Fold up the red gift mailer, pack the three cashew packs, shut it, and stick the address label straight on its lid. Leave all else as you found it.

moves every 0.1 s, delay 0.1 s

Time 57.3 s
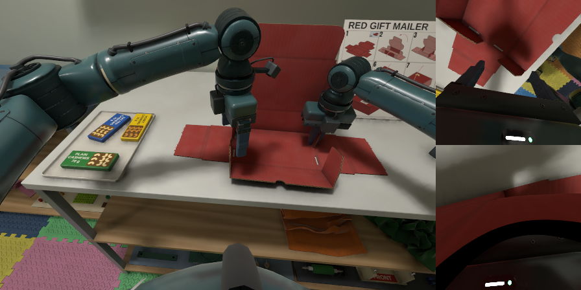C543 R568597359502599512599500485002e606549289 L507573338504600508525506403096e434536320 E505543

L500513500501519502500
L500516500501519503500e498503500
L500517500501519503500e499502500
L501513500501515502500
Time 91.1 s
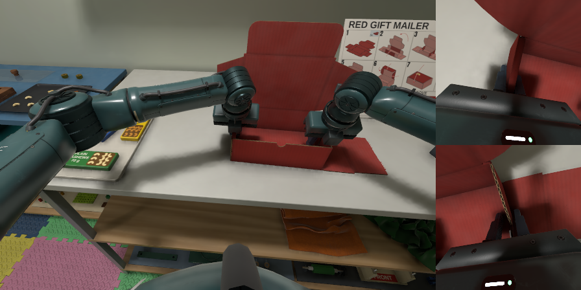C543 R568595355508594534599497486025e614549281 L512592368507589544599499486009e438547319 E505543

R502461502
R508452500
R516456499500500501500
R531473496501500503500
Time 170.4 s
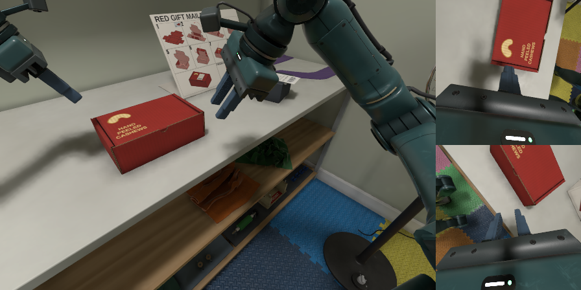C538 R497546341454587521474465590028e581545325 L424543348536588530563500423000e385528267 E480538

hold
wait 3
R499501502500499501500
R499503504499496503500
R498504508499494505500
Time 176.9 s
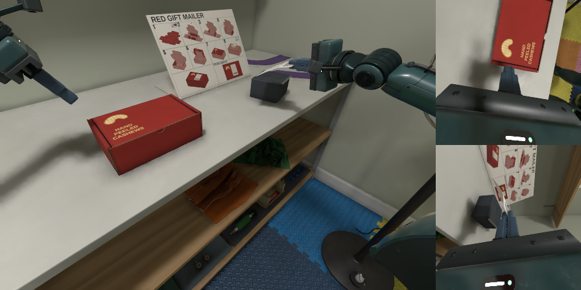C538 R549541398455520587482402513000e618544291 L423543347536588530564500423000e385528267 E480538

R455501479501503501500e484519520
R455500480501504501500e480521524
R454500479501504501500
R455501479501503501500
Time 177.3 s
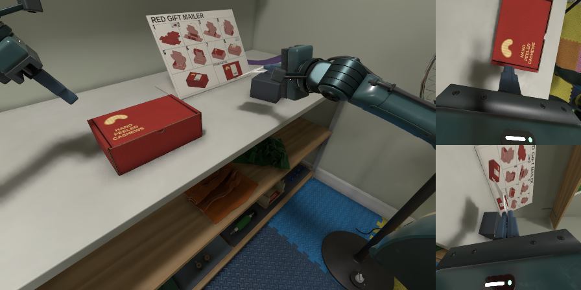C538 R530541389459518589485402513000e611552299 L423543347536588530564500423000e385528267 E480538

R455501479501503501500
R455501479501503501500
R454502479501504501500
R454502479501504501500
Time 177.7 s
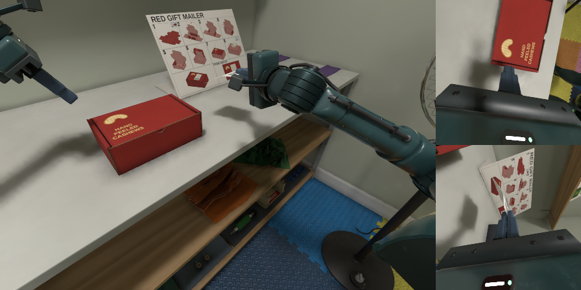C538 R510541380463516591487402512000e597562311 L423543347536588530564500423000e385527267 E480538

R454502479500503501500
R454501479500503501500
R454501479501503501500
R454502479501503501500
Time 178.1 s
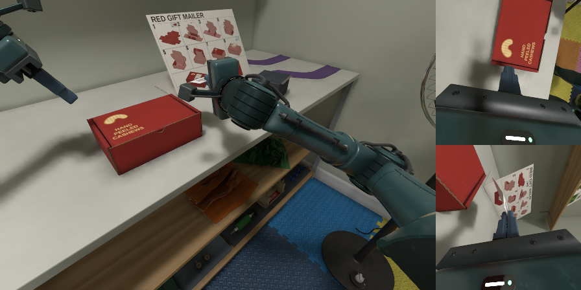C538 R490542371468515593489401512000e574569321 L423543347536588530564500423000e385528267 E480538

R455502479501503501500
R454502479500503501500
R456502480500503501500
R471501487
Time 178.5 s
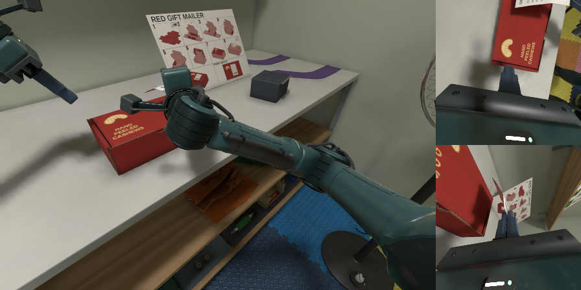C538 R470543362472513595490401511000e550571325 L423543347536588530564500423000e385528267 E480538

R489500495
hold
R501500500500500500500
hold
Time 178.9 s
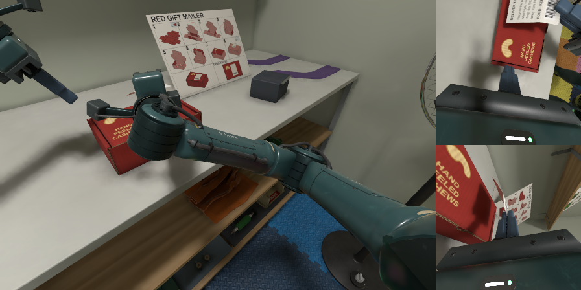C538 R463543359473513595491401511000e541571324 L423543347536588530564500423000e385528267 E480538

hold
R499511504 L513503513
R499520507 L526507526501499501500
R500523506e509507497 L533509532
R499519501 L532508531
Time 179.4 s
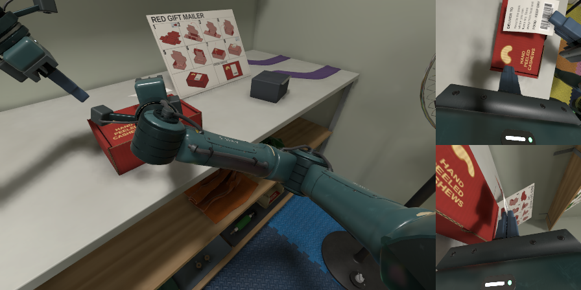C538 R463547360474513596491401511000e543573323 L429544353536588530564500423000e389527271 E480538

R500516499 L531507531501499501500
R501514500 L531508531
R501511499 L531508531502499501500
R501509499 L530511530
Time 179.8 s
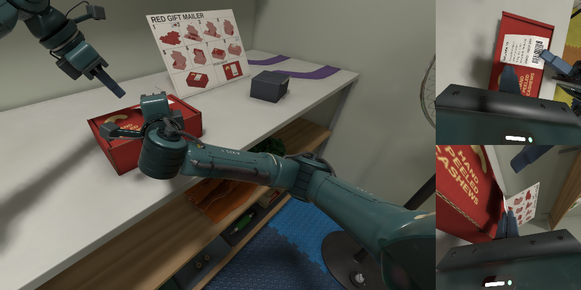C538 R463555361473513596491401511000e545576322 L442548366535589531565501424000e404526282 E480538

R501505499 L523521523
L513530515
L504526508501499500500
L502515503e497505500
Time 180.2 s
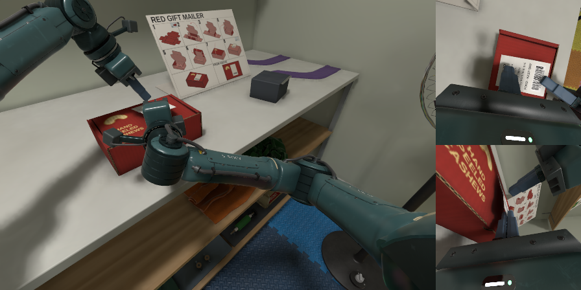C538 R463557360473513596491401511000e546577321 L452556376534588532565503424000e417529288 E480538

L500508500
L499509500
L499509500
hold
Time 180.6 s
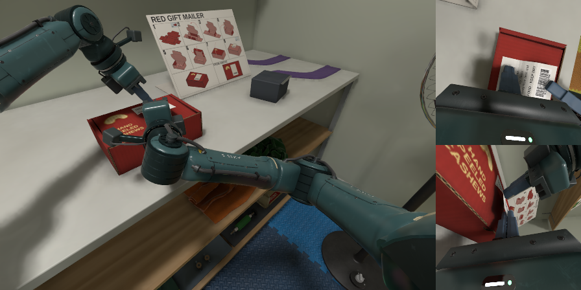C538 R463557361474513596491401511000e546577322 L453559377534588534565504424000e416530288 E480538

hold
R500499500500500500514
hold
hold
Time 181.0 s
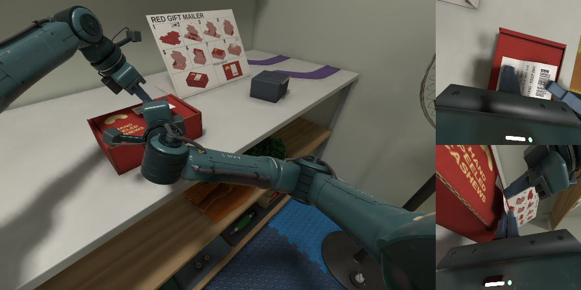C538 R463557361474513596491401511005e546577322 L453559377534587534565504425000e415530288 E480538

R500501500
R500501499
R502501498
R503500496
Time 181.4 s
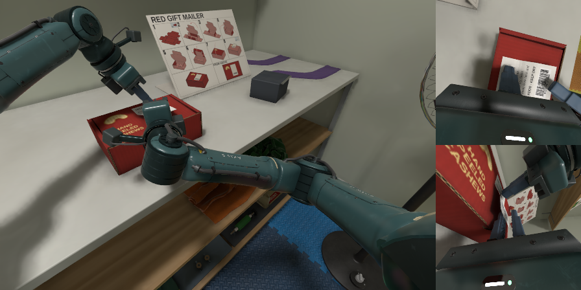C538 R463557360474513596491401511014e546577322 L453559377534587534565504425000e415530288 E480538

R504499496
R504500497
R503500497
R503500496
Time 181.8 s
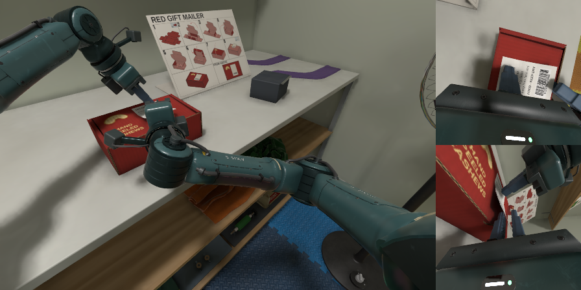C538 R465556358473513596491401511014e547578322 L453559377534587534565504425000e415530288 E480538

R503500497
hold
hold
R500501501
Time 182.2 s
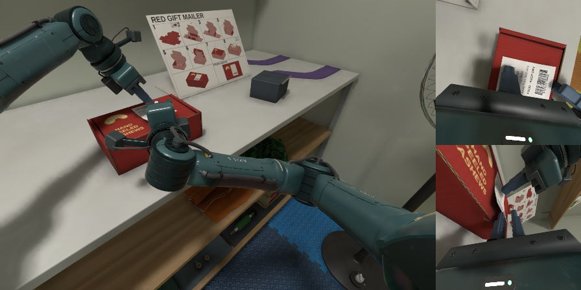C538 R466556357473513596491401511014e547578321 L453559377534587534565504425000e415530288 E480538

hold
hold
R500501502
hold
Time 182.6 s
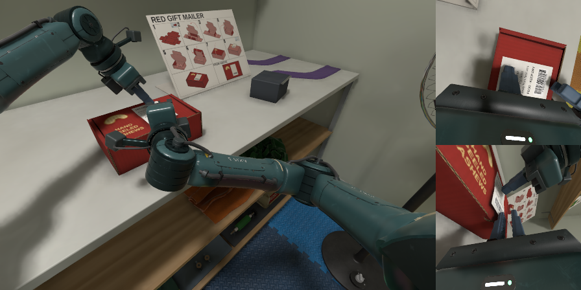C538 R466556357473513596491401511014e548578321 L453559377534587534565504425000e415530288 E480538

hold
hold
R510496489 L500503499
R521490479 L503497497
R528486486 L509496490
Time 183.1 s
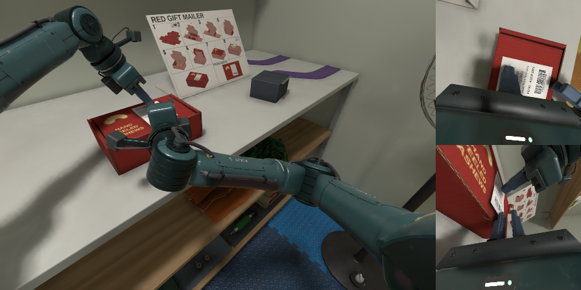C538 R468555355473513596491401511014e549578321 L453559377534588534566504425000e415530288 E480538

R531484500 L514498484
R532486514e533489502 L510507488
R531488521e537488501 L504512496
R531489525 L500509500
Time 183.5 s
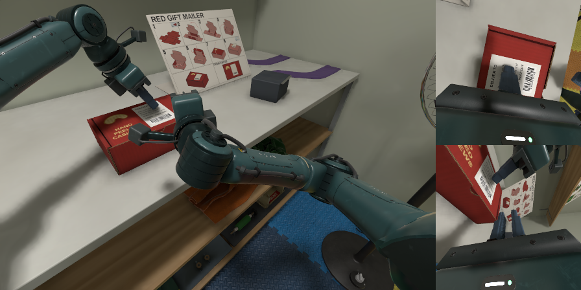C538 R480549354473513595491401511014e559576322 L457559372534588533566504425000e411531286 E480538

R530491526501500500540
R529491526500500500540 L501503499
R530491526500500500540 L504497496
R530490525500500500534 L510496489
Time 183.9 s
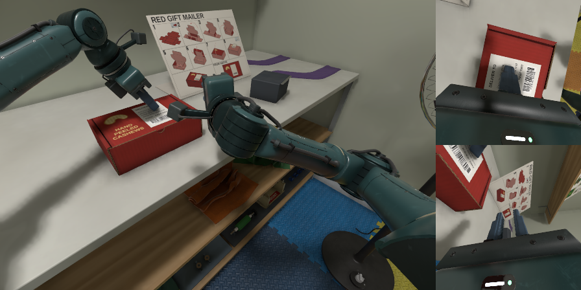C538 R493545365473513596491401511026e574571320 L457559372534588534566504425000e411531286 E480538

R528490523 L514498484
R517494514 L510507489
L503512496
L500509500
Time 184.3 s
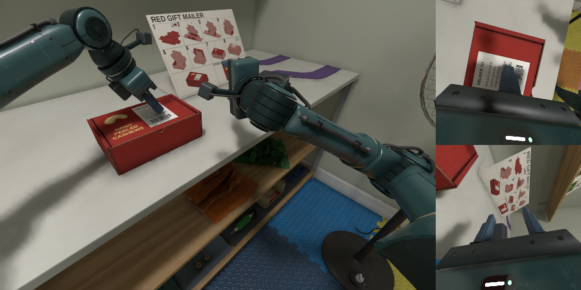C538 R504541374473513596491401511060e586567317 L461560367534588534566504425000e408532285 E480538

L500508499
R500501501 L501503499
L503497496
L510496489e498494499
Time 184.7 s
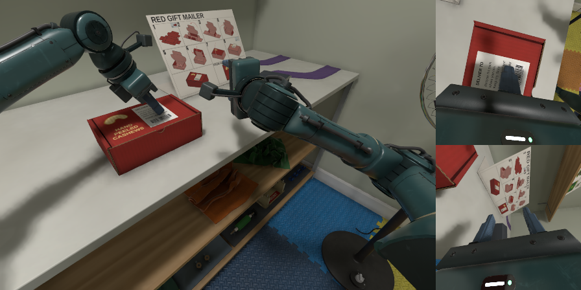C538 R504541374473513596491401511060e586567316 L461560367534588534566504425000e408533285 E480538

L514498484
L510507488
L504512496
L500509500
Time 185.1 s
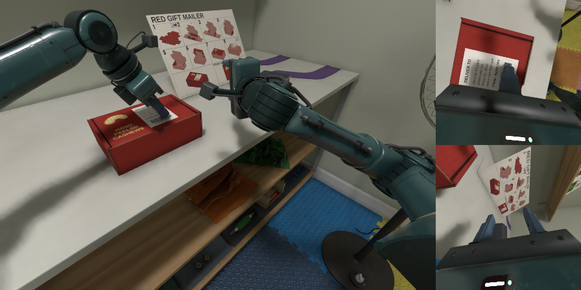C538 R504541374473513596491401511060e586567316 L466560361534588533566504425000e406532284 E480538

hold
hold
hold
L501496500
L499484498498500501540
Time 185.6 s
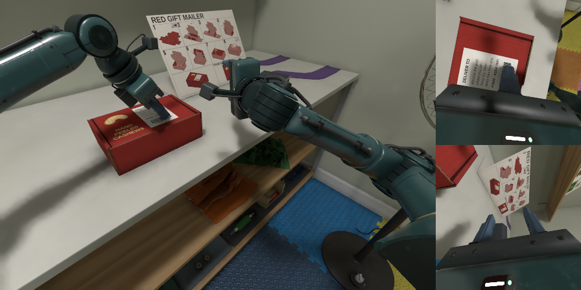C538 R504541374473513596491401511060e586567316 L466560362534587535566504425000e405533284 E480538

L486476490499500500540
L472478481499500500540
L464483477499500499540e469495479
L465484476499501499539e471495479
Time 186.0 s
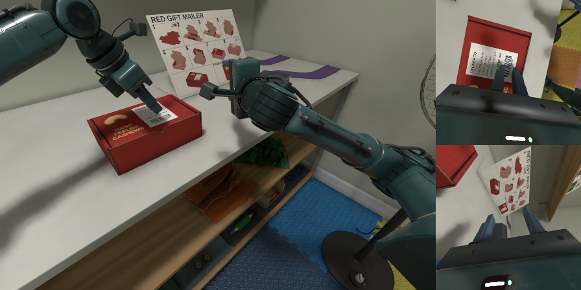C538 R504541374473513596491401511060e586567316 L460553357533588533566503425021e402529281 E480538

L465484476e472496477
L465484476499500499500
L465484476
L465484476
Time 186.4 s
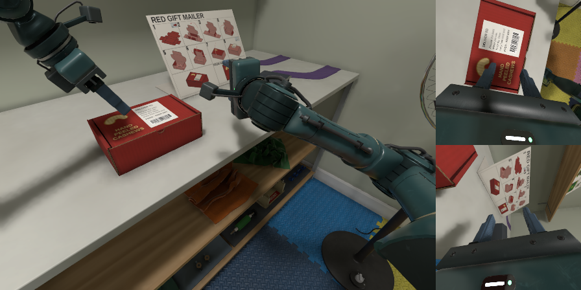C538 R504542374473513596491401511060e586567316 L445546347535588532566502425057e389528271 E480538

L465484476499500499500
L467485477
L479491486
L493497495
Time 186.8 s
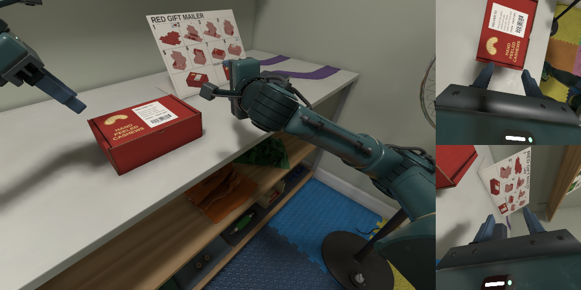C538 R504542374473513596491401511060e586567316 L430539337536588532566500425060e380528262 E480538

hold
hold
hold
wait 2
L500500501
